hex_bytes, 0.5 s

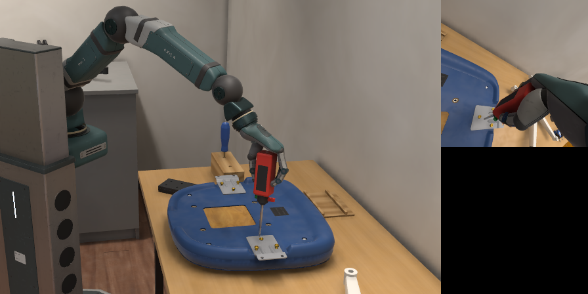R 125 556 1311, -6 99 -15, 93 0 -36, 35, tips 20 21 124, 20 71 125, 4 71 125. Base. Camera 787, 1 34 94, 100 -3 0

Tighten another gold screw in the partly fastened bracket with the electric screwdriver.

55585C82E81499FB3ACB47ED800801800800800800800800800800800
